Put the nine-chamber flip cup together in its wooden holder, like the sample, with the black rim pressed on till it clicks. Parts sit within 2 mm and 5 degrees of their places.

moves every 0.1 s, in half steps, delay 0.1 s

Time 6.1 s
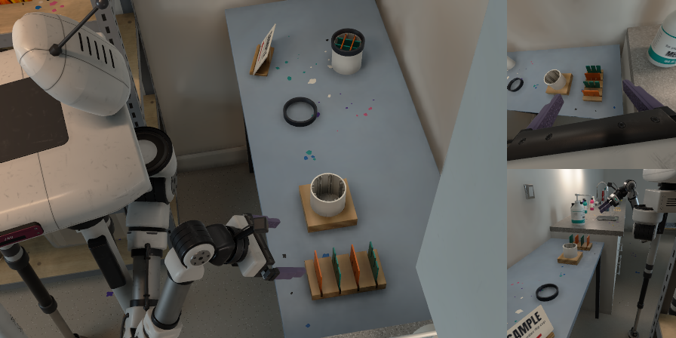C555 R502806419572562531540499408110e425851384

hold
B495501500
B482503500
B466506500
B454508500
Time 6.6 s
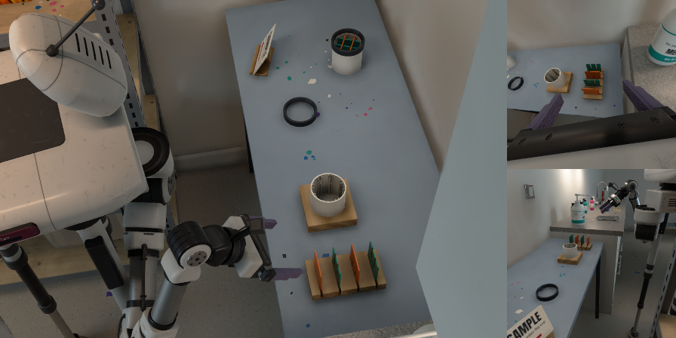C555 R500807419572563531540499408110e422851384

B452509500
B459508500
B475505500
hold
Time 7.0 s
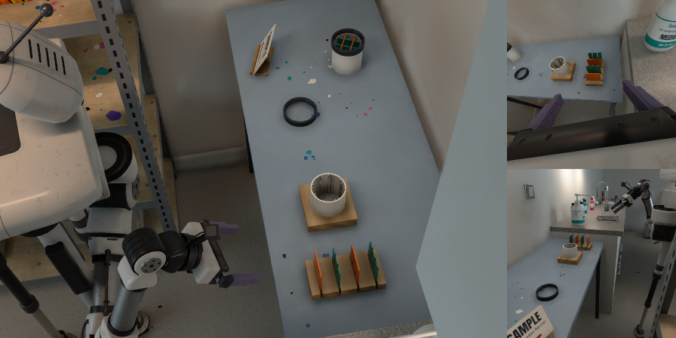C555 R479806415572562531540499408110e404851381

hold
hold
hold
hold
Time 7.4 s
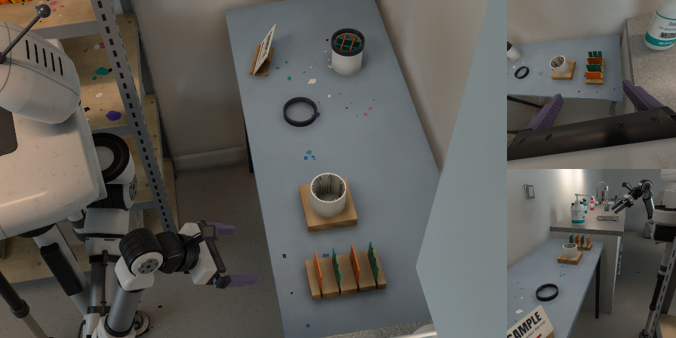C555 R479806415572563531540499408110e402851381

hold
hold
R515504506500510500500e489488496
R534510511502522501500e478476491
